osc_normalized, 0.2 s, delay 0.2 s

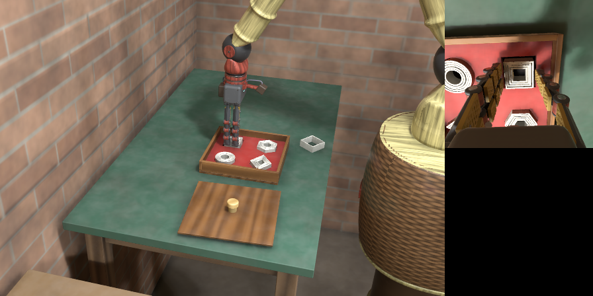R 608 -123 848, 0 0 -100, 12 -99 0, 52. Base. Camera 154 1202 1601, 30 -81 -50, -93 -36 2

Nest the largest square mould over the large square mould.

[-0.198, -0.089, 0.082, -0.002, -0.002, -0.167, -0.02, 0.000, 0.000, 0.000]
